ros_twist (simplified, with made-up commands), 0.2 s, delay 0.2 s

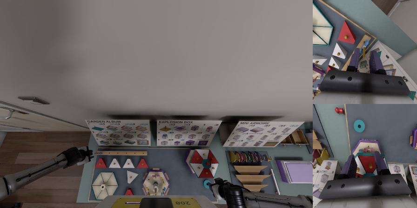R 22 -336 214, 0 0 -100, -25 97 0, 48. L 176 451 147, -1 0 -100, 92 38 0, 28. Base. Head 0 69. Camera 216 0 995, 36 0 -93, 0 -100 0

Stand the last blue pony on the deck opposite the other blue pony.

right_twist: {linear: {x: 0.000, y: 0.000, z: 0.000}, angular: {x: 0.00, y: 0.00, z: 0.00}}
right_gripper: {position: 0.048}
left_twist: {linear: {x: 0.014, y: -0.026, z: -0.083}, angular: {x: -0.01, y: 0.00, z: -0.79}}
left_gripper: {position: 0.028}
cmd_vel: {linear: {x: 0.000, y: 0.000}, angular: {z: 0.00}}
head: {pan: 0.00, tilt: 0.00}
